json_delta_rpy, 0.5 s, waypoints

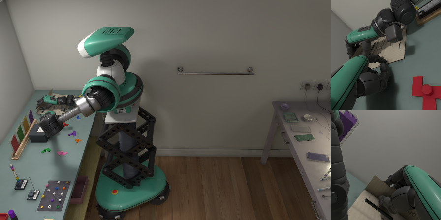R 617 -167 34, 78 11 -61, 60 10 79, 5, tips 15 37 124, 23 64 129, 2 50 123, -11 49 120, -26 54 110. L 487 -60 -8, 10 -25 -96, -36 90 -26, 0, tips 33 -78 94, 29 -110 122, 5 -40 64, -10 -37 59, -22 -37 54. Base. Camera -362 1464 1322, 4 -79 -61, -100 -5 0

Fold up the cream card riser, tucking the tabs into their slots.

{"right": {"position": {"x": -8.1, "y": -4.4, "z": -5.3}, "rotation": {"roll": 0.5, "pitch": 0.5, "yaw": -1.5}, "thumb": {"thumb_x": 0.0, "thumb_y": -1.1, "thumb_z": 0.3}, "index": {"index_x": 0.1, "index_y": 1.9, "index_z": 0.2}, "middle": {"middle_x": 1.0, "middle_y": 1.2, "middle_z": 0.1}, "ring": {"ring_x": -1.0, "ring_y": 1.1, "ring_z": 0.0}, "little": {"little_x": 0.2, "little_y": 0.9, "little_z": 0.0}}, "left": {"position": {"x": 0.7, "y": 3.5, "z": -12.4}, "rotation": {"roll": 2.4, "pitch": 0.9, "yaw": 0.0}, "thumb": {"thumb_x": 0.0, "thumb_y": -0.1, "thumb_z": 0.6}, "index": {"index_x": -2.0, "index_y": 14.0, "index_z": 4.0}, "middle": {"middle_x": 0.0, "middle_y": 0.5, "middle_z": 0.3}, "ring": {"ring_x": -0.1, "ring_y": -0.1, "ring_z": -0.3}, "little": {"little_x": 0.0, "little_y": 0.8, "little_z": 0.8}}, "base": {"forward": 0.0, "left": -0.1, "turn_left": 0.0}}
